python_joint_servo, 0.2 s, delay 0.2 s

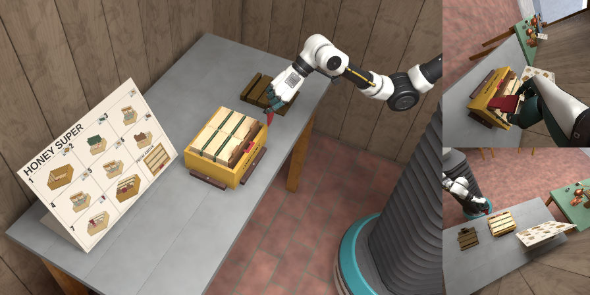R joints 32 5 95 20 -83 -59, 612 -240 215, 39 -29 -87, 59 81 0, 26, tips 14 19 124, 14 74 125, 7 45 63, -10 43 55, -22 42 50. Torso joints 402. Base. Camera 898 726 1163, -8 -65 -76, -99 12 0
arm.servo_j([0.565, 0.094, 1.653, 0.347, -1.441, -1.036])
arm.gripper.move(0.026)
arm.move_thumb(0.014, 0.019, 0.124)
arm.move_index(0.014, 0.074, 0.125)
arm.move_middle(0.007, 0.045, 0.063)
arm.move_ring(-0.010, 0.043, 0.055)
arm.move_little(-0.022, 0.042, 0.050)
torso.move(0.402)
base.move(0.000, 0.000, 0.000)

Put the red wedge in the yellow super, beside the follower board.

arm.servo_j([0.764, -0.048, 1.299, 0.212, -1.283, -1.073])
arm.gripper.move(0.010)
arm.move_thumb(0.016, 0.039, 0.120)
arm.move_index(0.017, 0.054, 0.121)
arm.move_middle(0.007, 0.044, 0.063)
arm.move_ring(-0.010, 0.044, 0.055)
